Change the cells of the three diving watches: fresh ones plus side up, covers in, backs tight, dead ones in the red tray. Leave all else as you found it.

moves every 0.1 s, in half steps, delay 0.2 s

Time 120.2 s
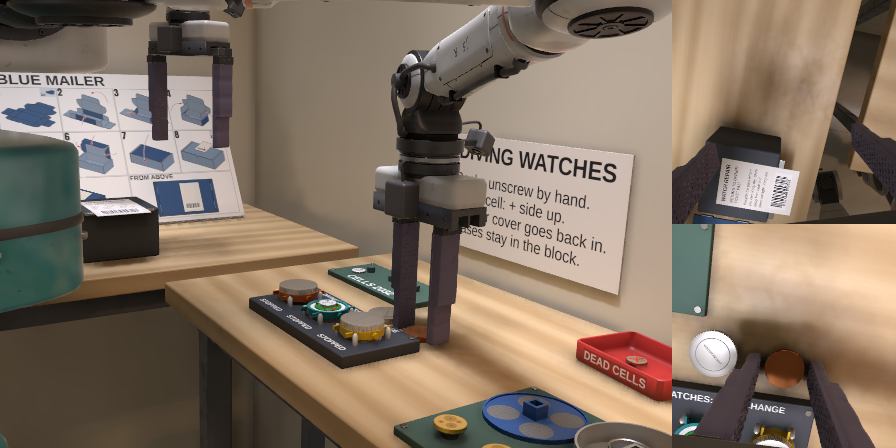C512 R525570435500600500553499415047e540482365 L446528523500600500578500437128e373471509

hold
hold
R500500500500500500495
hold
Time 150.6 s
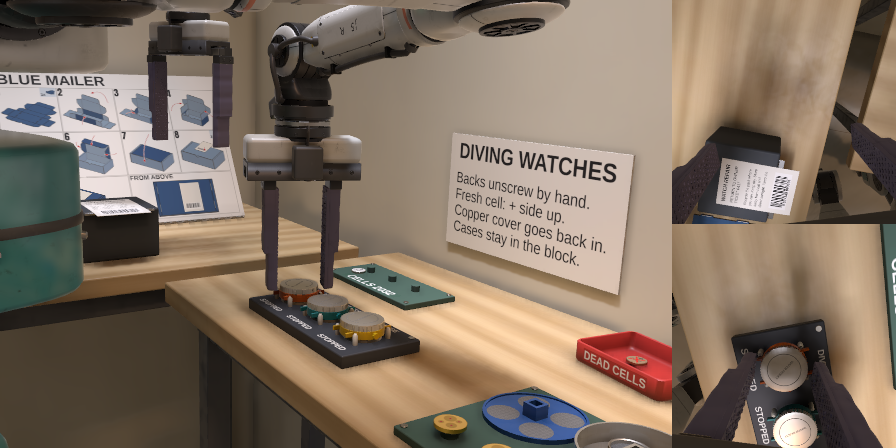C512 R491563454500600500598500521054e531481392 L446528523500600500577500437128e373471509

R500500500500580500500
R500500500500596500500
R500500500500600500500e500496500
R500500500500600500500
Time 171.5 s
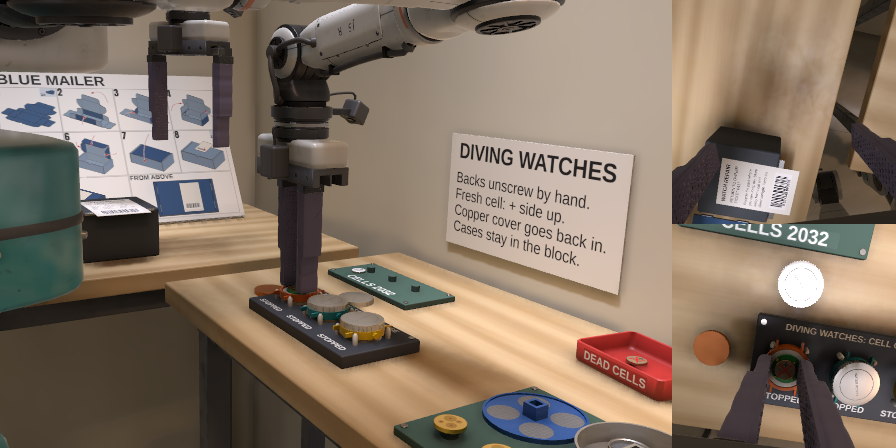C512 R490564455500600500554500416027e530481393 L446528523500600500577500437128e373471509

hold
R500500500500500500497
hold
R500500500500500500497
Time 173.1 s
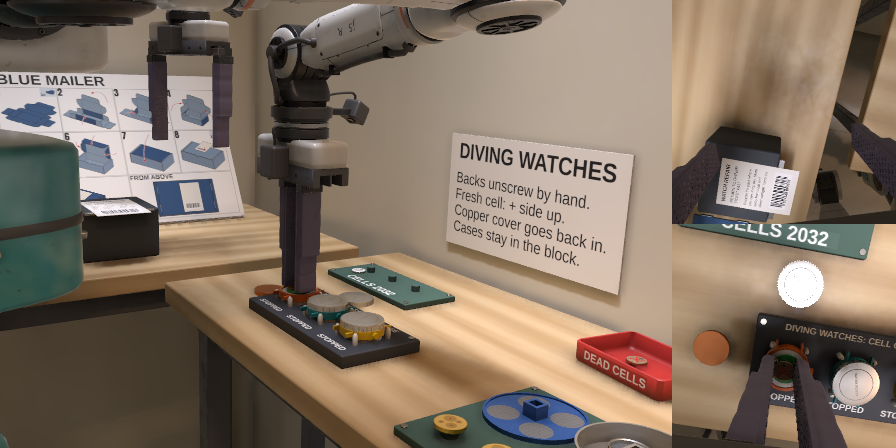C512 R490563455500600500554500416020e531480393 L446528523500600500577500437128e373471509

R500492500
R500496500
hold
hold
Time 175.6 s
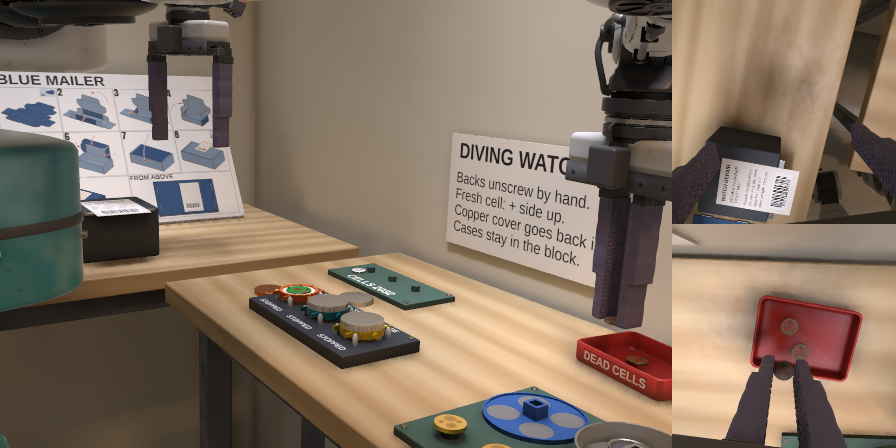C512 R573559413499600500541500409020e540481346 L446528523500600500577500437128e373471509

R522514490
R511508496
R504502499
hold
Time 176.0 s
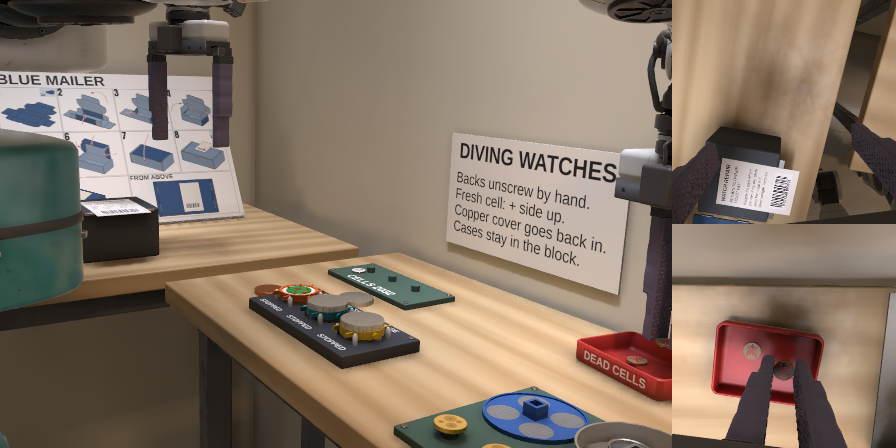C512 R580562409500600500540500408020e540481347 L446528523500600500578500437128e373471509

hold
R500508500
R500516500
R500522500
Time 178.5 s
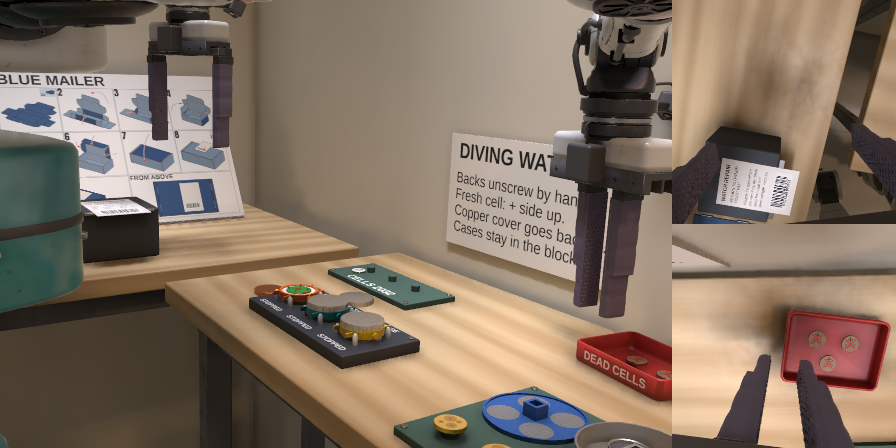C512 R564558428500600500536500407027e540479358 L446528523500600500577500437128e373471509

R434496578500504500500
R434496578502504500500
R434496580502506500500
R434498580500506500500
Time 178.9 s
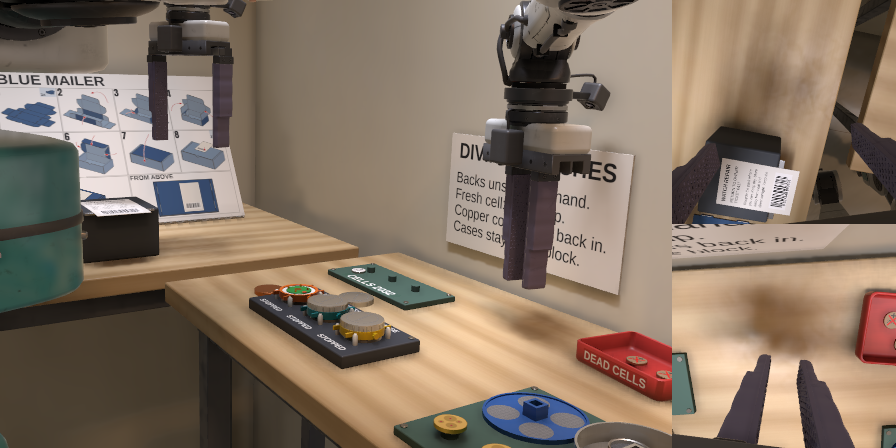C512 R550556446500600500532500405027e538478372 L446528523500600500577500437128e373471509

R434500580500504500500
R434502578502504500500
R434502578502506500500
R434504578502506500500
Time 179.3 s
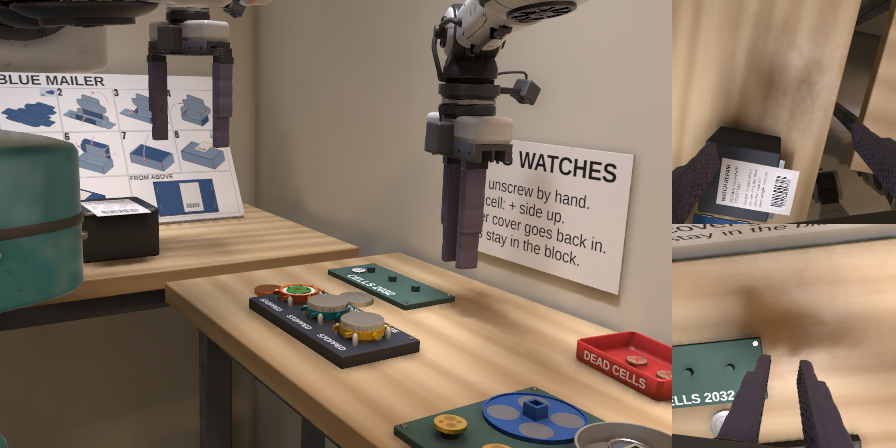C512 R535556463500600499528499404027e533479389 L446528523500600500578500437128e373471509

R434506578500504500500
R436506576500504500500
R441508573502504500500
R449510560502504498500
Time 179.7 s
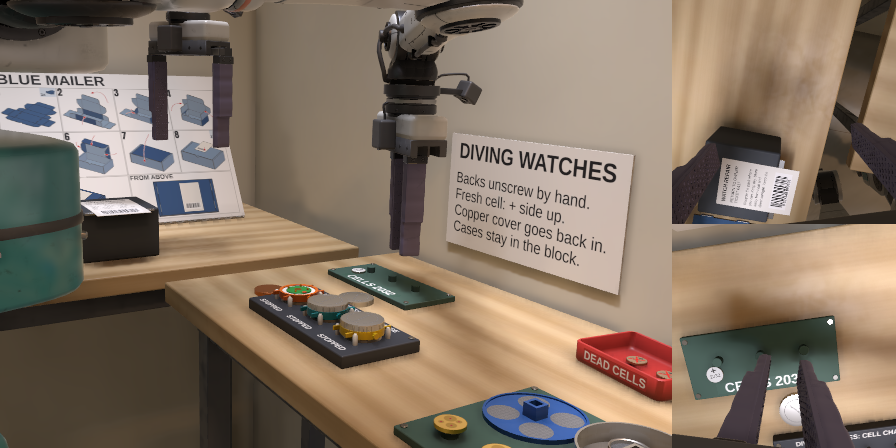C512 R520557480500600499524499403027e521481406 L446528523500600500577500437128e373471509

R459512548502504498500
R474512534
R484510522
R492508511
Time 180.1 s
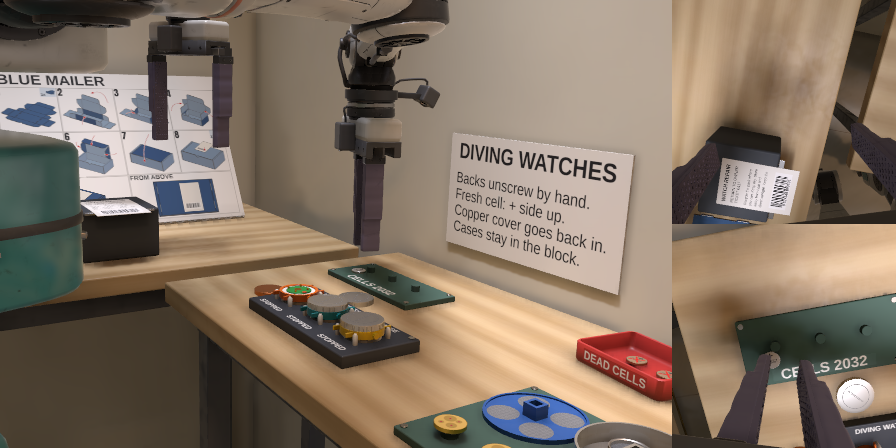C512 R511560491500600499522499402027e511484417 L446528523500600500577500437128e373471509

R497508504
hold
hold
hold
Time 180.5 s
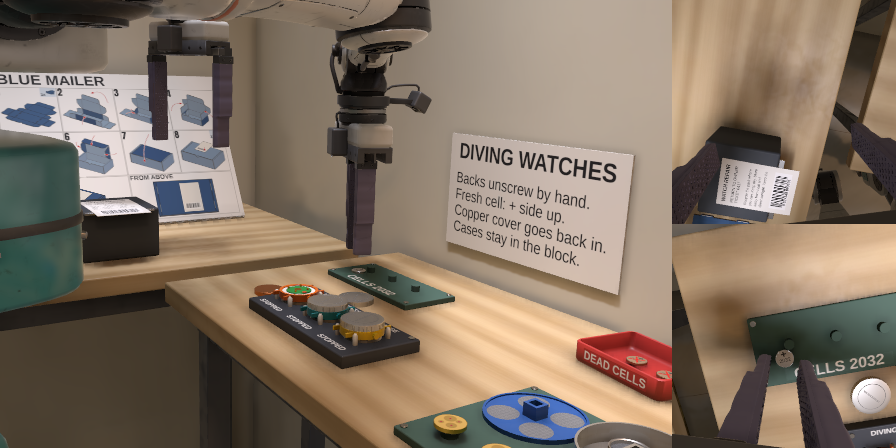C512 R510562492500600500522500402027e509485418 L446528523500600500577500437128e373471509

R500508500
R500516500
R500524500
R500526500
R500520500
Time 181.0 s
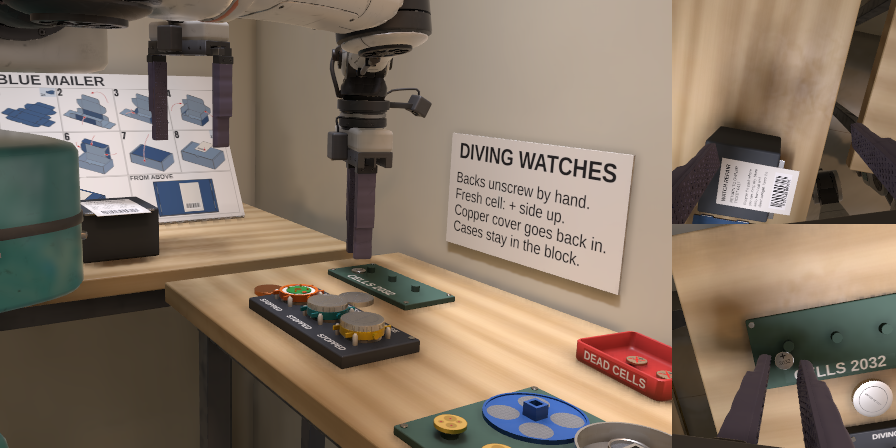C512 R510564492500600500522500402027e509486418 L446528523500600500577500437128e373471509

R500512500
R500508500
R500506500
hold
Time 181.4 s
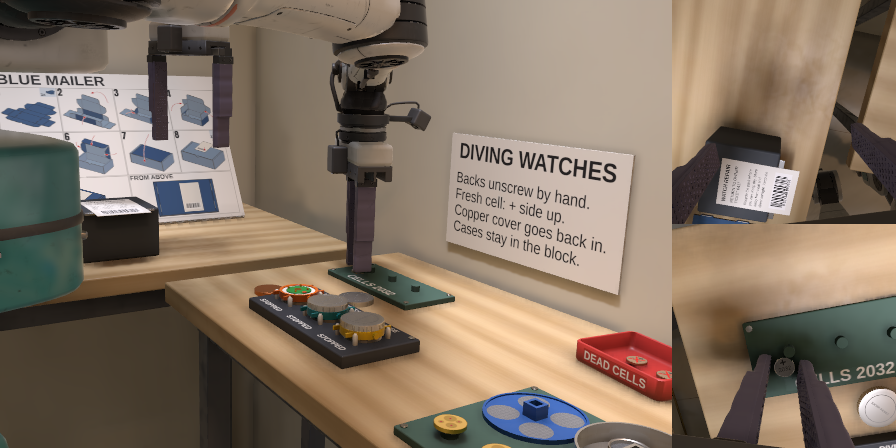C512 R510568492500600500522500402027e508488418 L446528523500600500578500437128e373471509

hold
R500500500500500500497
hold
hold
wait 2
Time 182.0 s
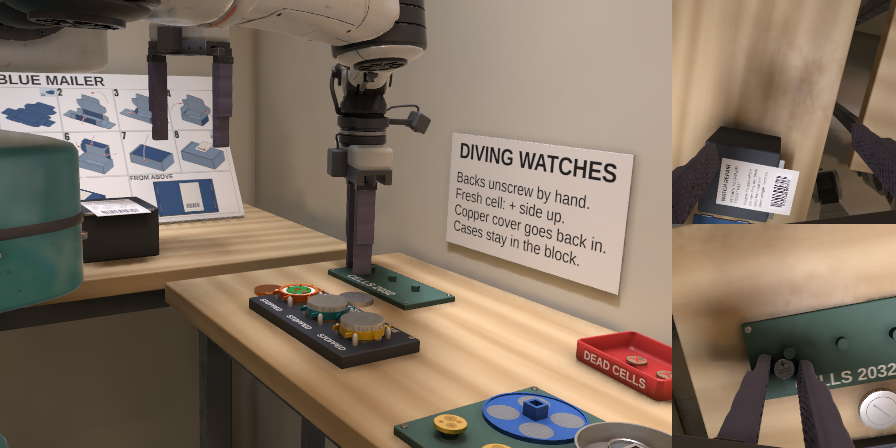C512 R510568492500600500522500402027e508488418 L446528523500600500577500437128e373471509

R500500500500500500497
hold
R500500500500500500497
hold
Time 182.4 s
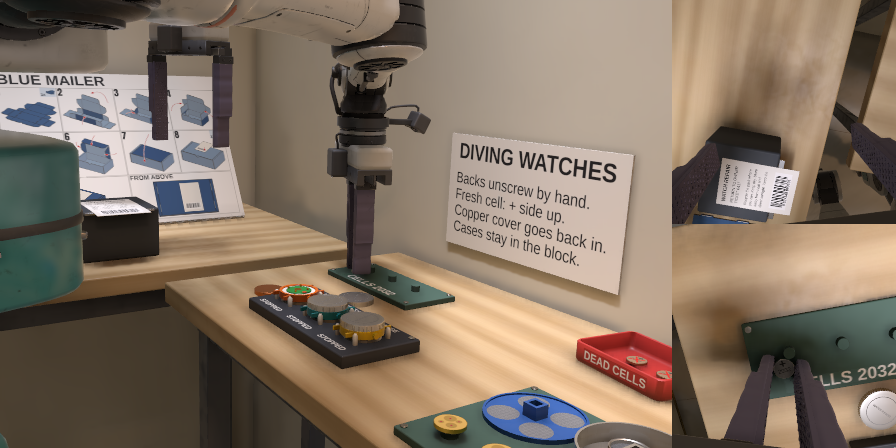C512 R510568492500600500522500402021e508488418 L446528523500600500577500437128e373471509

hold
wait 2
R497480495
R492460486500496500500
R480456462500488500497e545460465
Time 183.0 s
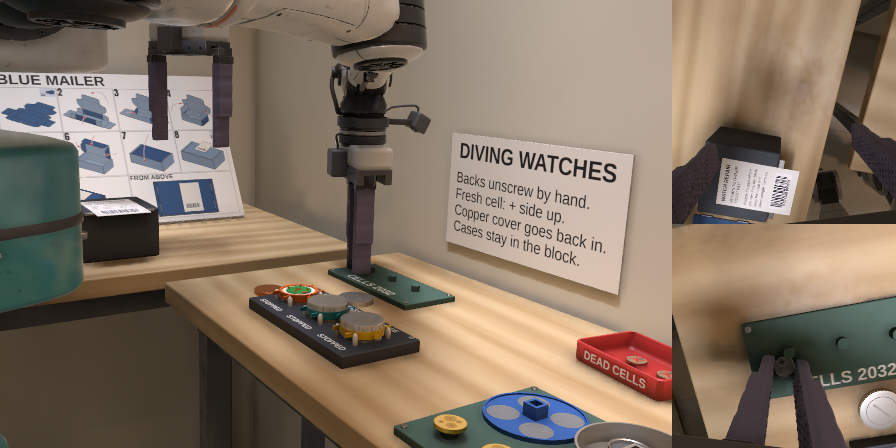C512 R510567492500600500522500402018e509487418 L446528523500600500577500437128e373471509

R466464435500482502500e560458447 Le500498500
R466476435500484502500
R482492464
R495498491498498500500
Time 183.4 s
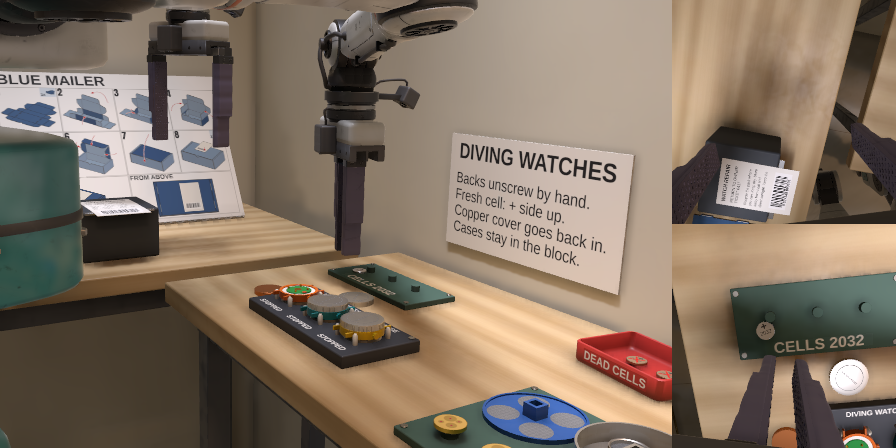C512 R504559481500600501532501405018e520479408 L446528523500600500577500437128e373471509

R500502500498498500497
hold
R500500500500500502497
hold
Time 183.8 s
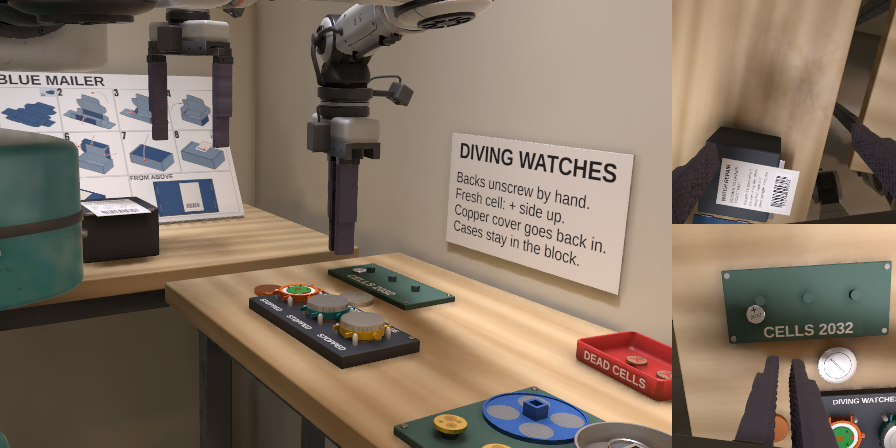C512 R503559480500600500534500406012e520479407 L446528523500600500578500437128e373471509

R500500500500500500497
hold
R500500500500500500526
R508496514500504500500
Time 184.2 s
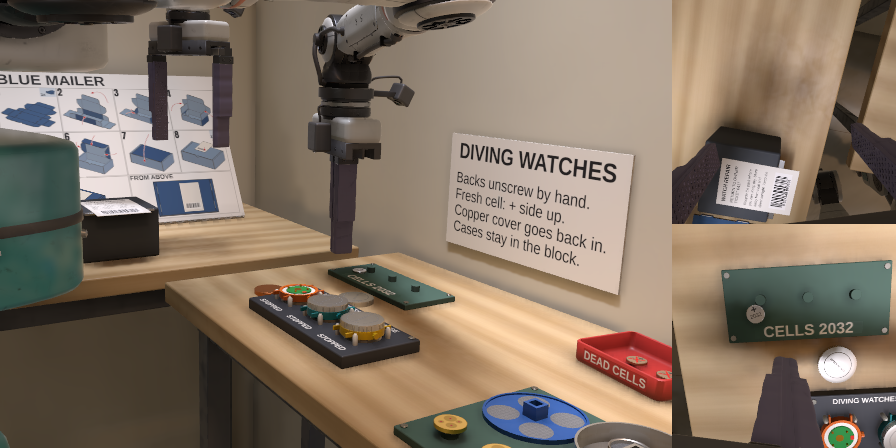C512 R503559480500600500533500406000e520479407 L446528523500600500577500437128e373471509

R517494533500508500528
R522500546500512500500
R526510551500514500500
R523516543500512498500
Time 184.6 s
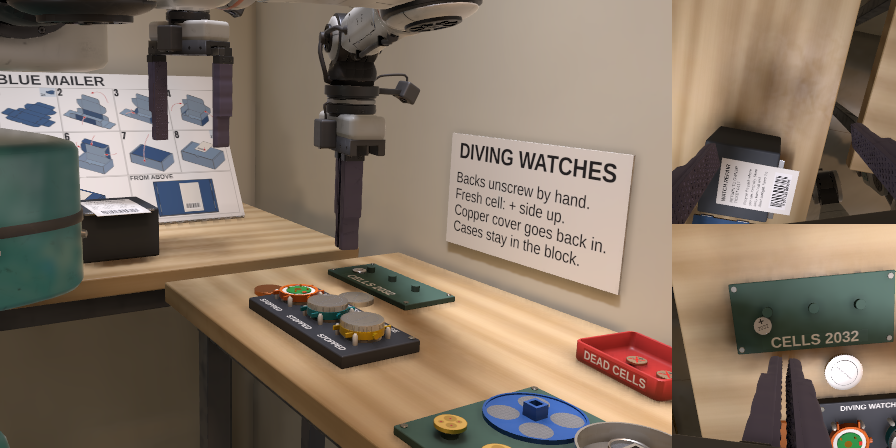C512 R506558486499600500528500404027e516480412 L446528523500600500577500437128e373471509

R514520525500508498500
R506516511
R504512503
hold
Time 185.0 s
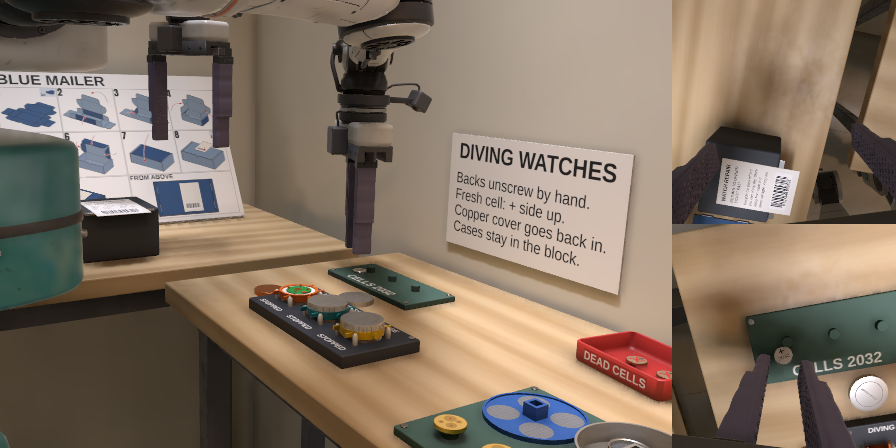C512 R510562492499600499522499402028e509484418 L446528523500600500577500437128e373471509

hold
R500500502
hold
hold
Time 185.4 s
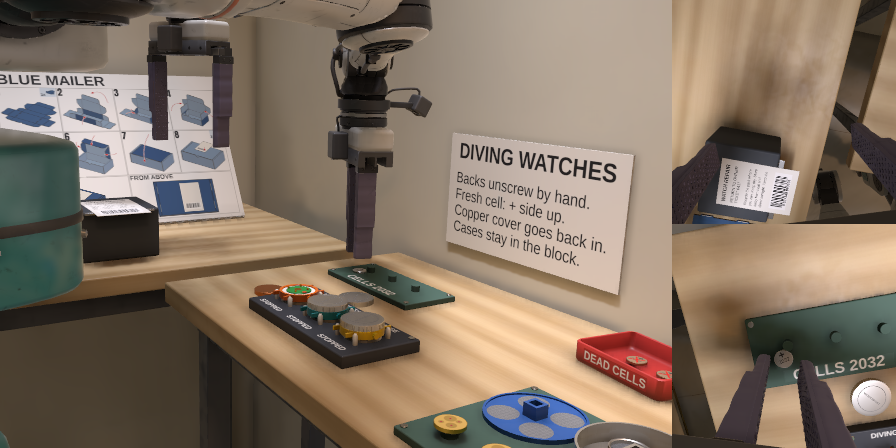C512 R510563492500600500522500402028e509484418 L446528523500600500577500437128e373471509

R500512500
R502528500
R502530502
R500520502
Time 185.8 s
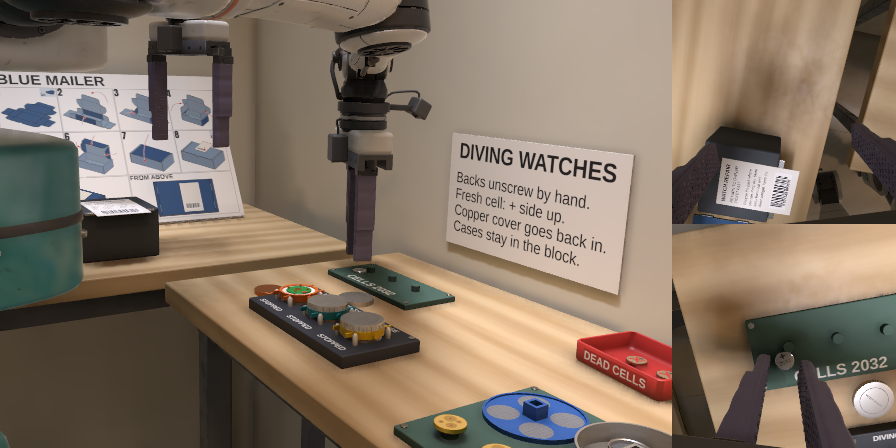C512 R510565492500600500522500402028e508486418 L446528523500600500577500437128e373471509

R500510500
R500506500
hold
hold
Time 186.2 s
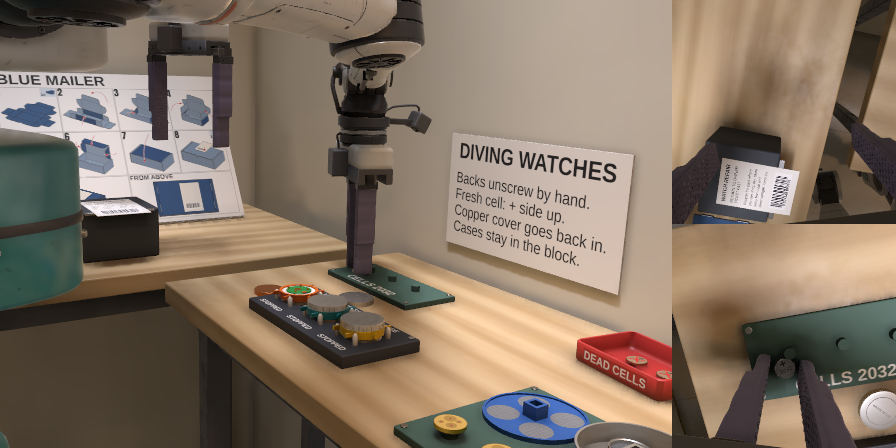C512 R510568492500600500522500402028e508488419 L446528523500600500577500437128e373471509

R500500500502502500497
hold
R500500500500500500500
hold
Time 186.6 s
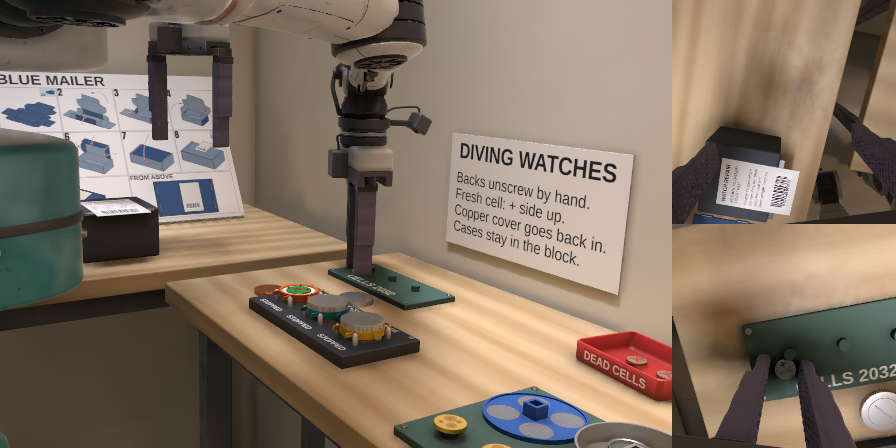C512 R510569492500600501521501402028e508488418 L446528523500600500577500437128e373471509

R500500500500500500497
hold
R500500500500500500497
R500500500
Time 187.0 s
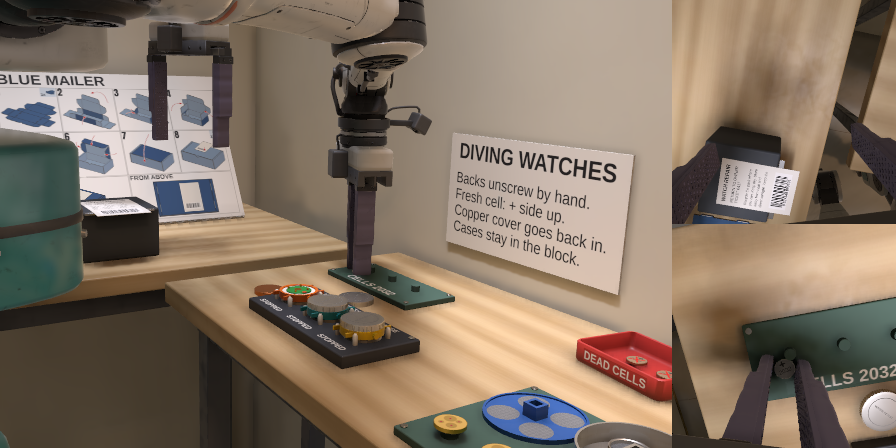C512 R510569492500600500521500402022e508488418 L446528523500600500577500437128e373471509

R500500500500500500497
hold
hold
R500500500500500500496
R500500500500500500508
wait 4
R499480496500498500500
R494460487500496500500
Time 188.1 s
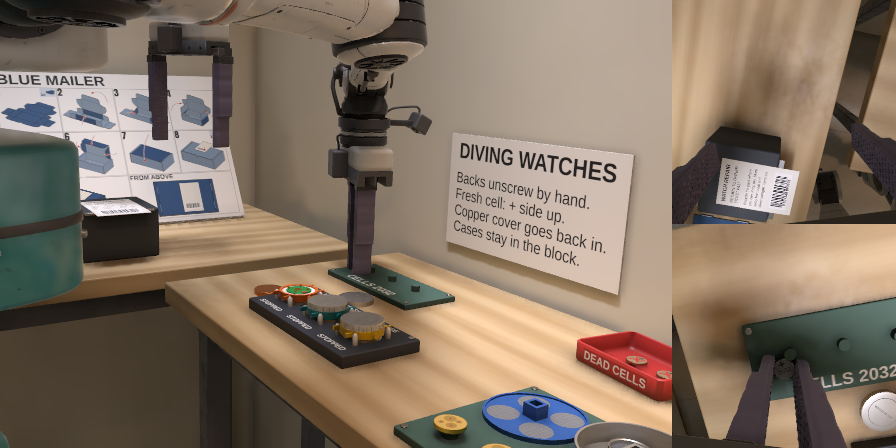C512 R510569493500600500521500402019e508488418 L446528523500600500577500437128e373471509

R480456462500488500500
R464464435498482500500
R456474415498478502500
R451484406498476502500
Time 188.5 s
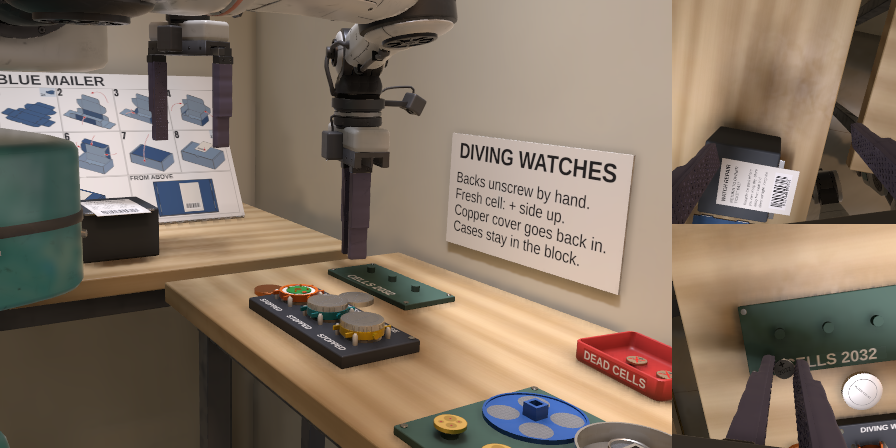C512 R506560485501600501529501404019e517481411 L446528523500600500577500437128e373471509

R451492406498476502500
R452500411498478502500
R459506422498480502500
R466510435496484501500
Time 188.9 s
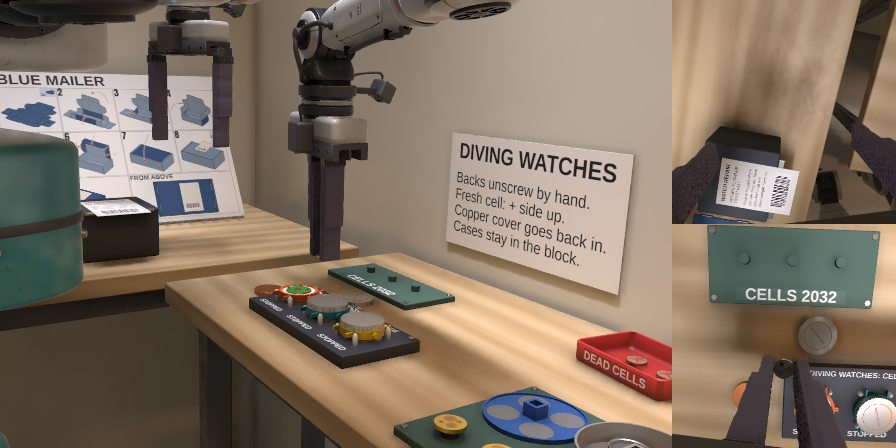C512 R495558465501600502546501411019e528477397 L446528523500600500577500437128e373471509

R477514459496490501500
R487518480498494502500
R495518493
R500514498
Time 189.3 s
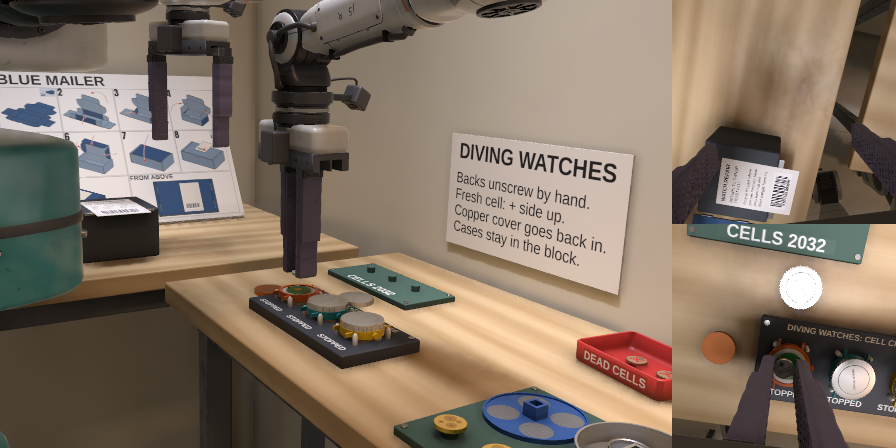C512 R490561455500600500553500416019e530478393 L446528523500600500578500437128e373471509

R500510500
R500508500
R500506500
R500504500500500500510
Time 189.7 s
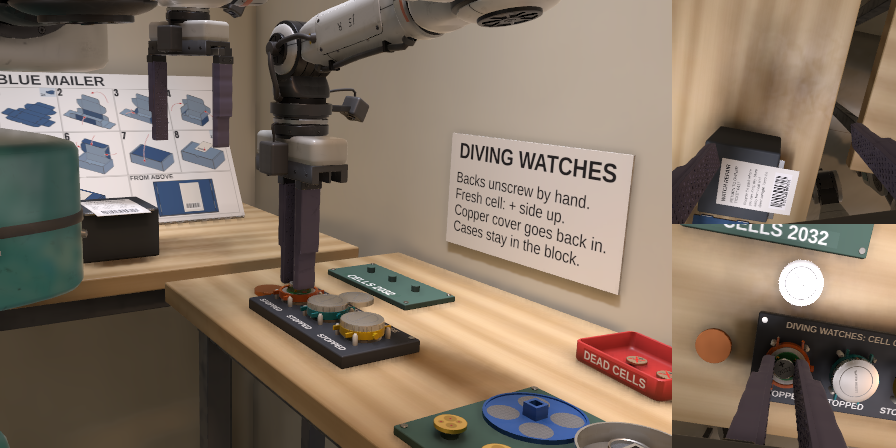C512 R490563455500600500554500416019e530479393 L446528523500600500578500437128e373471509

R500504502500500500507
hold
hold
hold
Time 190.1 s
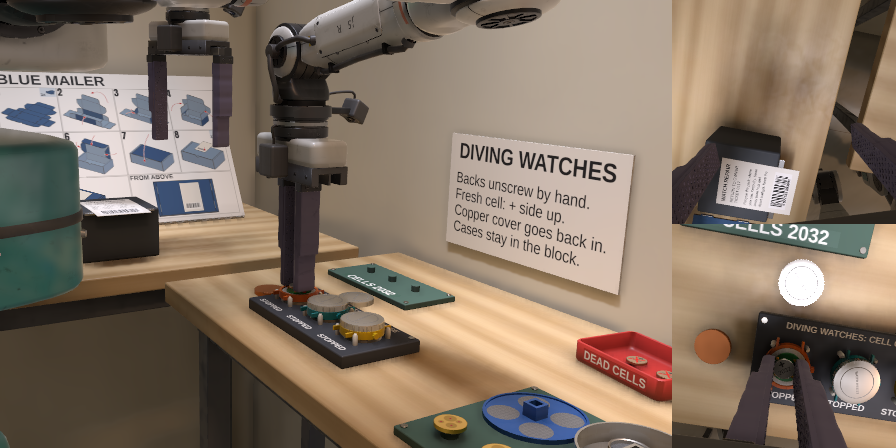C512 R490564455500600500554500416029e530480394 L446528523500600500577500437128e373471509

hold
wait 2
R497482504
R491466515500500500520
R477472541
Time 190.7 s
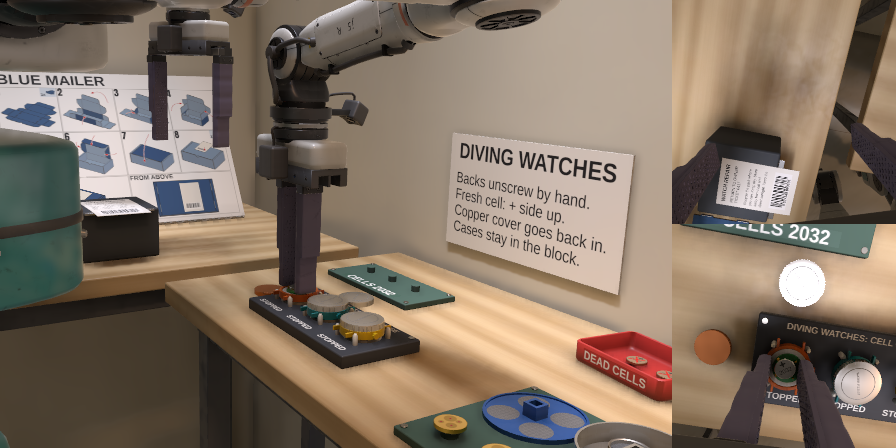C512 R490562455500600500554500416026e530479394 L446528523500600500577500437128e373471509

R463492565
R460508566
R467520551
R480524531502500498500
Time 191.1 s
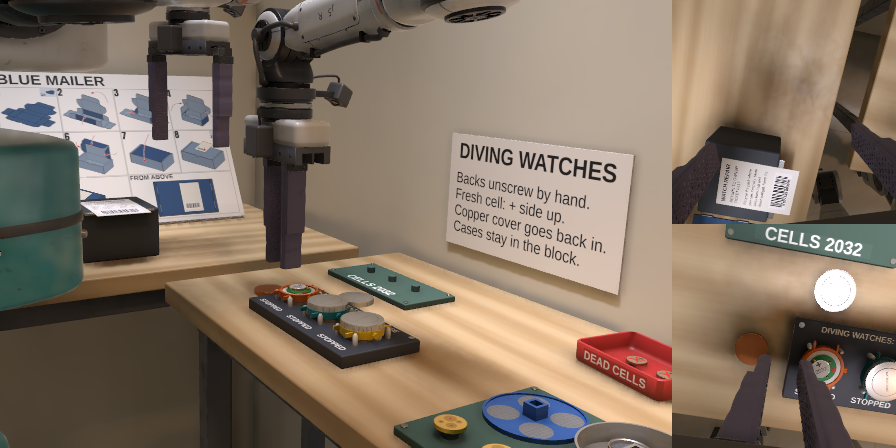C512 R483559467500600499554500416045e523479405 L446528523500600500578500437128e373471509

R491522517
R497516508
R500510502
hold
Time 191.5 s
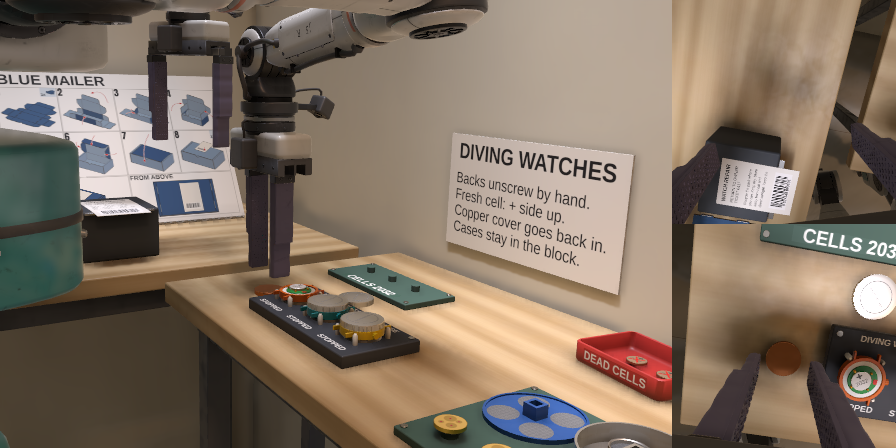C512 R480564471500600500554500416047e519482409 L446528523500600500577500437128e373471509

hold
hold
R500512500
R502524500
R502524500
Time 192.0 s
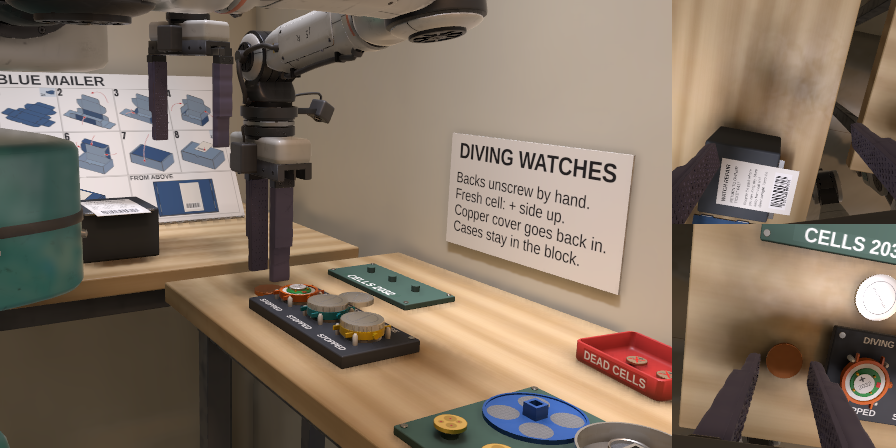C512 R480565471500600500554500416047e519482409 L446528523500600500577500437128e373471509

R500518500
R500512500
R500506500
hold
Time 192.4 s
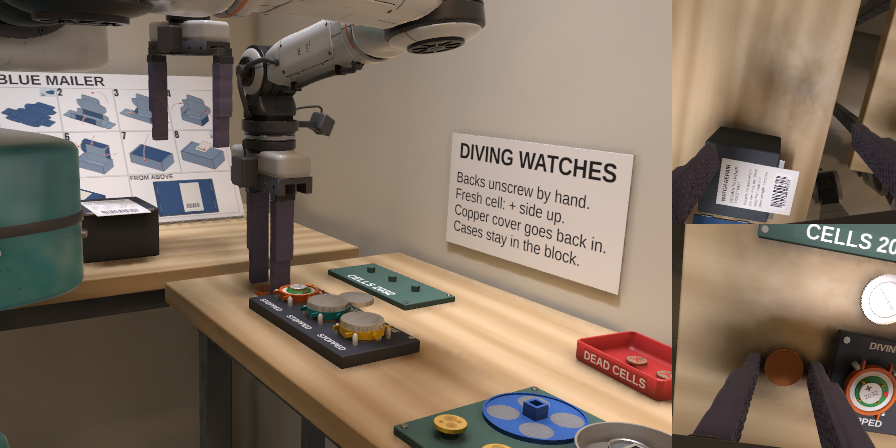C512 R480570471500600500554500416047e519485409 L446528523500600500577500437128e373471509

R500500500500500500495
hold
hold
hold
R500500500500500500495
